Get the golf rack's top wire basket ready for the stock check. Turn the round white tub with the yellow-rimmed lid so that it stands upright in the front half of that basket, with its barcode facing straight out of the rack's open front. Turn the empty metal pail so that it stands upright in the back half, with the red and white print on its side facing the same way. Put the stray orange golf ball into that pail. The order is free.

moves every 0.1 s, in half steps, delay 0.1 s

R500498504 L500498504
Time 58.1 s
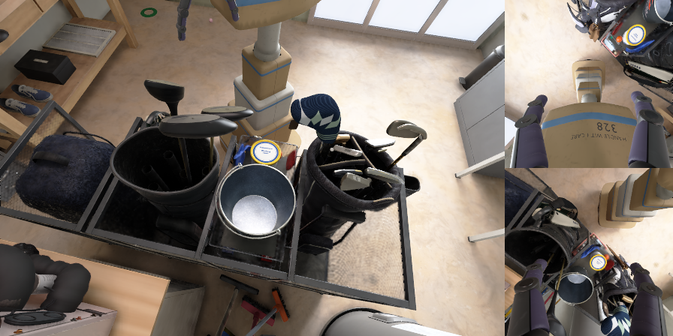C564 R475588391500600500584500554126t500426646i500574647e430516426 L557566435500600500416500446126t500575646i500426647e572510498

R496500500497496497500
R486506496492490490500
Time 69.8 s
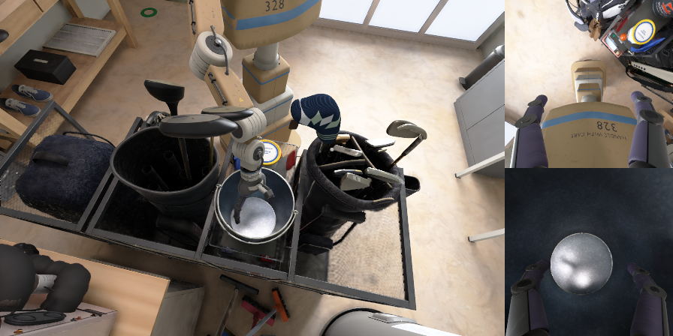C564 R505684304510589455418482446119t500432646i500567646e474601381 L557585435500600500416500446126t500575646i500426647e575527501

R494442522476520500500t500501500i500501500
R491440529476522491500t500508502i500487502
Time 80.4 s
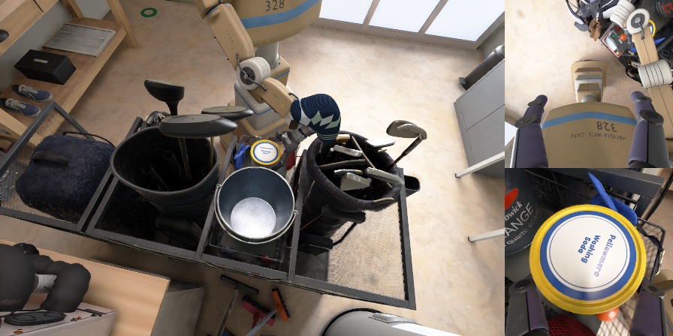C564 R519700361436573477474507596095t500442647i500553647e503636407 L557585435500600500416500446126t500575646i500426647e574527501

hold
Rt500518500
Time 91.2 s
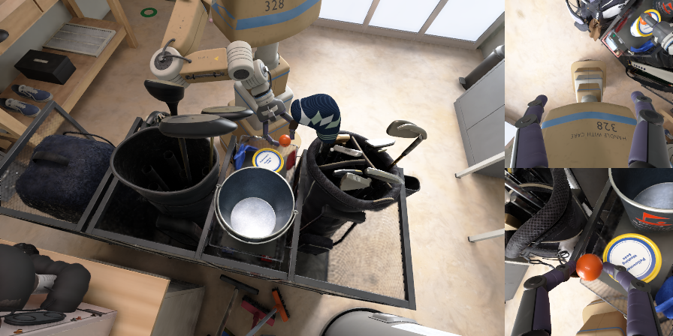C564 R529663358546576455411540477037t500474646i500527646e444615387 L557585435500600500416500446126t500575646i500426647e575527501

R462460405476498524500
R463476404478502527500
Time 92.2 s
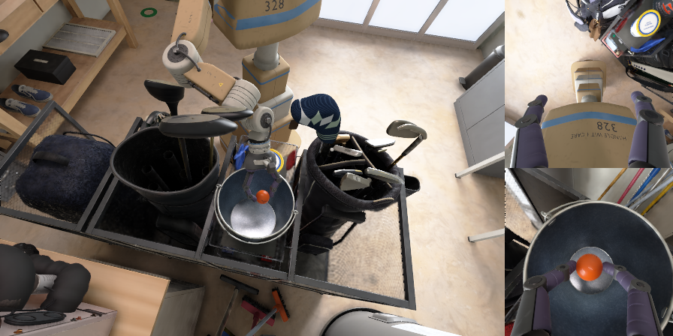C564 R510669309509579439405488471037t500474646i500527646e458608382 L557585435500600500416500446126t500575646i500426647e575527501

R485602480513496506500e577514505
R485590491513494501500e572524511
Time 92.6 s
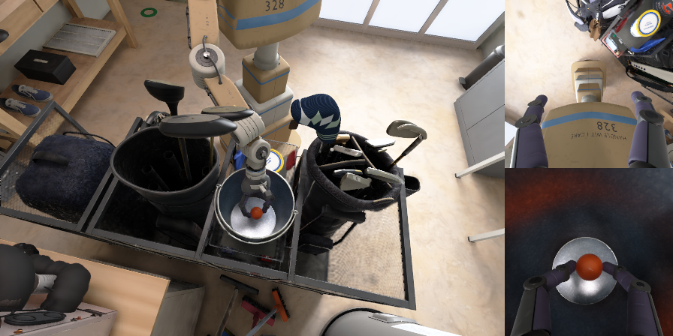C564 R506690303506585448407486467037t500474646i500527646e473611382 L557585435500600500416500446126t500575646i500426647e575527501

R493540506503494493500e556532522
R492528507503494495500
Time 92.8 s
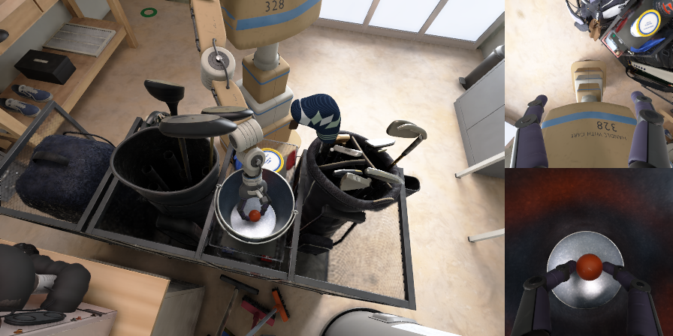C564 R505697302509587451407489464037t500474646i500527646e478614384 L557585435500600500416500446126t500575646i500426647e575527501

R497516507502496496500
Re512514508 Le499504493
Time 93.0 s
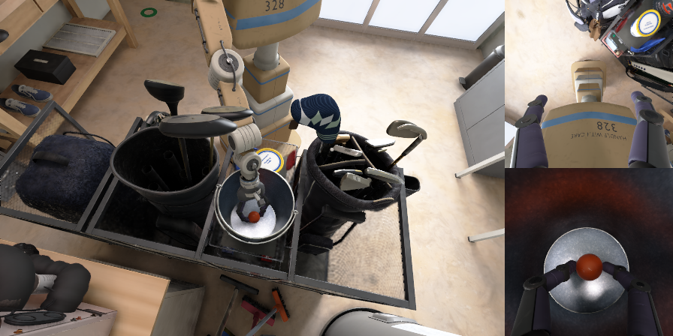C564 R505701303513587452408492462037t500474646i500527646e484618386 L557585435500600500416500446126t500575646i500426647e575527501

hold
R498492510
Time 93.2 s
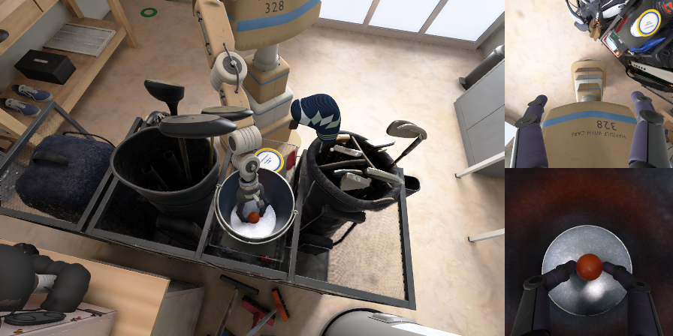C564 R505702302513587452408493461037t500474646i500527646e484619387 L557585435500600500416500446126t500575646i500426647e574528501

hold
hold
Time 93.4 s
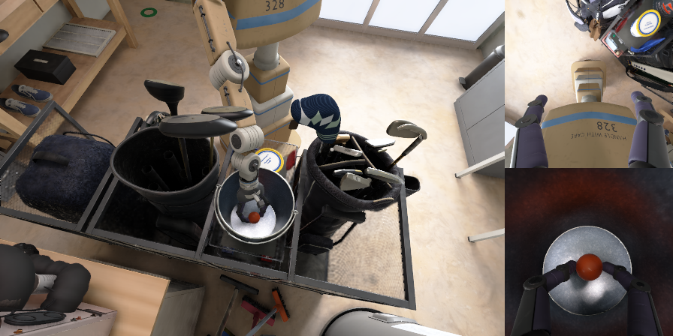C564 R505702303513587453408493461037t500474646i500527646e484618387 L557585435500600500416500446126t500575646i500426647e575527501

hold
hold
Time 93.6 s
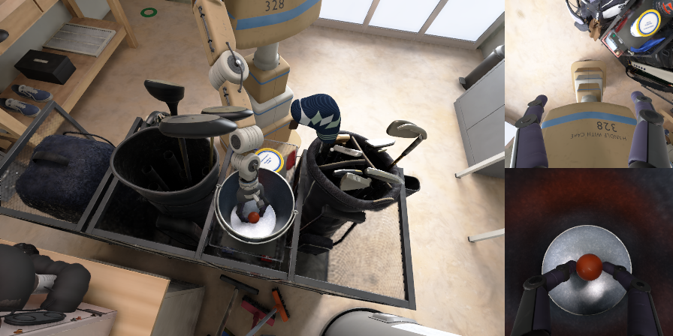C564 R505702302513587453408493462037t500474646i500527646e484618387 L557585435500600500416500446126t500575646i500426647e575527501

Rt500507498i500489497
R499492506t500501500i500499500
R499490506t500498500i500502500e491494496
R499490506t500496500i500504500
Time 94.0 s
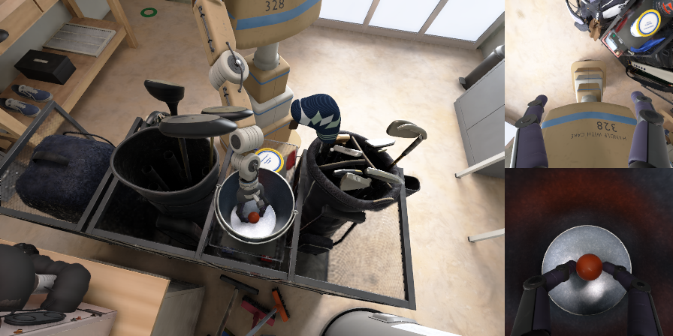C564 R505702302513587452408493462038t500473646i500528646e484618387 L557585435500600500416500446126t500575646i500426647e575527501

R497488505t500491500i500508500
R499486506t500491500
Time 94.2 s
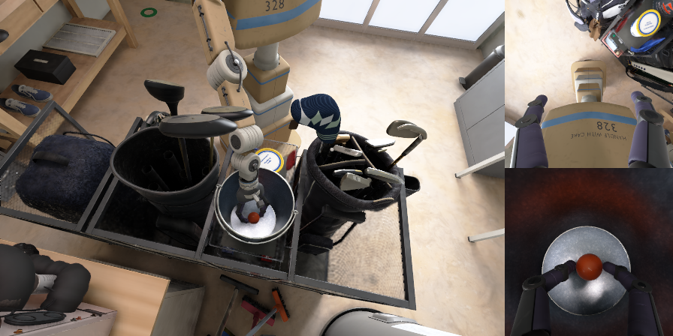C564 R505701302513587452408492462042t500471646i500530647e483617386 L557585435500600500416500446126t500575646i500426647e575527501

R500476504497502501500t500494500i500504500
R501462503495504502500t500498500
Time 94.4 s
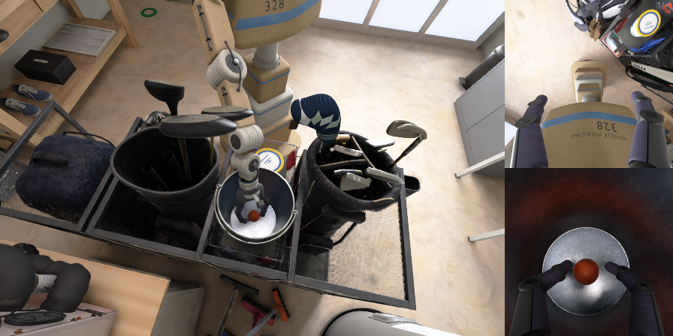C564 R505700302513587452408493462053t500465646i500535647e483617386 L557585435500600500416500446126t500575646i500426647e575527501

R500440504494504504500e453442478
R501424512492504503500e447430477
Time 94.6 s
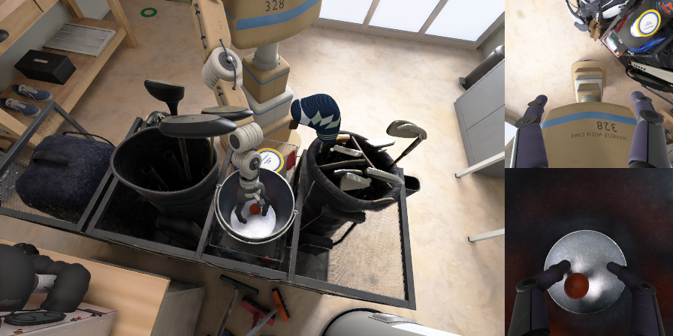C564 R505697301511586451407491463056t500463646i500536647e478613384 L557585435500600500416500446126t500575646i500426647e575527501

R503412528491506505500
R509406542489504504500
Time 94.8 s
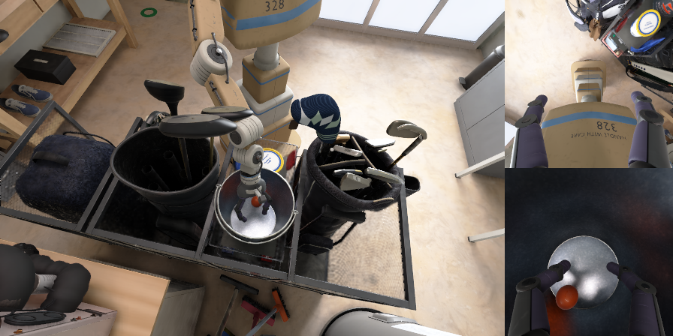C564 R505690302509585448407489465056t500463646i500536647e472605381 L557585435500600500416500446126t500575646i500426647e575527501

R511406552490502502500
R512412561493500501500
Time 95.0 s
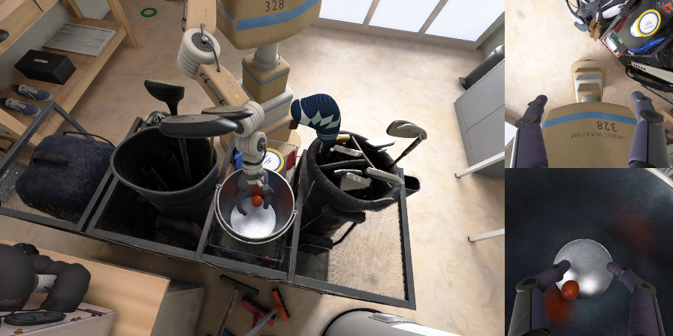C564 R505680305507583444406486467056t500463646i500536647e465597380 L557585435500600500416500446126t500575646i500426647e575527501

R514418566
R515420568498498499500
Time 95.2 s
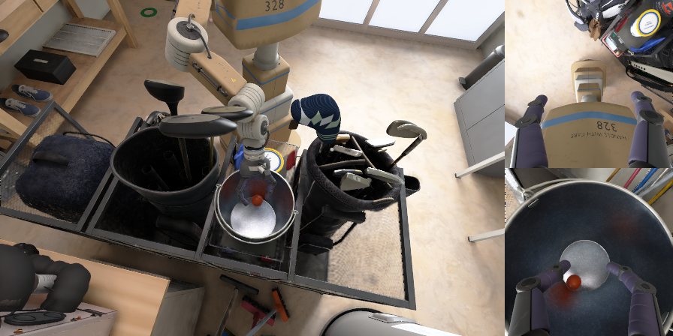C564 R506671311507581441406485468056t500463646i500536647e460591380 L557585435500600500416500446126t500575646i500426647e575527501

R515422571501496498500
R515426573503494499500
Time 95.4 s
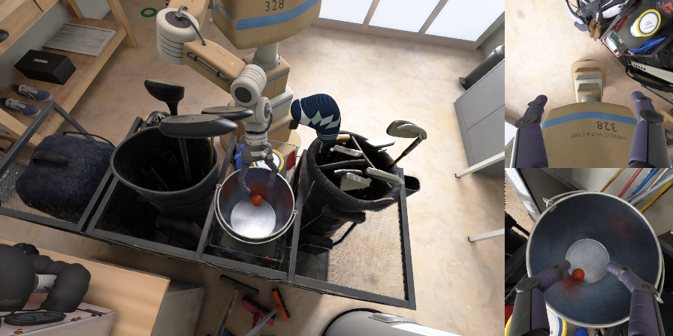C564 R508662318508580440407485468056t500463646i500536647e456587381 L557585435500600500416500446126t500575646i500426647e575527501

R513438561505494498500
R512456545507494499500
